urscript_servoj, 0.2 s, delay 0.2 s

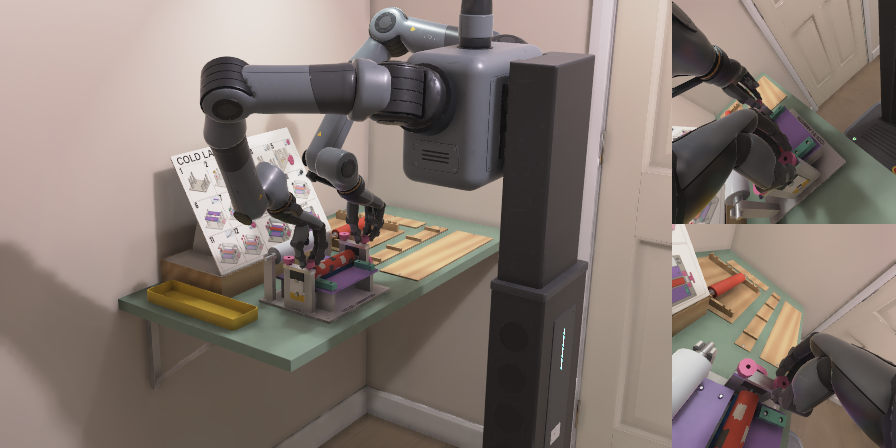R joints 102 25 -129 97 -78 72 -2, 389 -121 126, 0 0 -100, -14 -99 0, 16, tips 17 30 123, 25 62 124, 6 63 124, -14 43 56. L joints 82 63 -125 109 -31 20 82, 389 89 126, -1 0 -100, 14 99 0, 16, tips 17 -31 123, 25 -64 124, 6 -62 123, -14 -43 57. Torso joints 758. Base. Camera -738 1519 799, 56 -77 -31, -81 -59 0
servoj([1.7856, 0.4412, -2.2510, 1.6983, -1.3636, 1.2555, -0.0342]) # right
rq_move(213) # right
set_thumb([0.017, 0.030, 0.123]) # right
set_index([0.025, 0.062, 0.124]) # right
set_middle([0.006, 0.063, 0.124]) # right
set_ring([-0.014, 0.043, 0.056]) # right
servoj([1.4319, 1.1056, -2.1731, 1.8963, -0.5367, 0.3536, 1.4342]) # left
rq_move(213) # left
set_thumb([0.017, -0.031, 0.123]) # left
set_index([0.025, -0.064, 0.124]) # left
set_middle([0.006, -0.062, 0.123]) # left
set_ring([-0.014, -0.043, 0.057]) # left
set_torso([0.758])
set_base([0.000, 0.000, 0.0000])

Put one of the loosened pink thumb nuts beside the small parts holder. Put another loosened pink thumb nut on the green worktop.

servoj([1.8704, 0.3914, -2.2830, 1.8440, -1.6127, 1.1780, -0.1727]) # right
rq_move(253) # right
set_thumb([0.019, 0.056, 0.113]) # right
set_index([0.024, 0.049, 0.120]) # right
set_middle([0.006, 0.051, 0.119]) # right
set_ring([-0.013, 0.042, 0.057]) # right
servoj([1.4786, 1.1539, -2.2937, 2.0700, -0.4615, -0.0655, 1.6940]) # left
rq_move(253) # left
set_thumb([0.022, -0.060, 0.111]) # left
set_index([0.024, -0.048, 0.118]) # left
set_middle([0.006, -0.051, 0.118]) # left
set_ring([-0.013, -0.043, 0.056]) # left
set_base([0.000, 0.000, -0.0005])
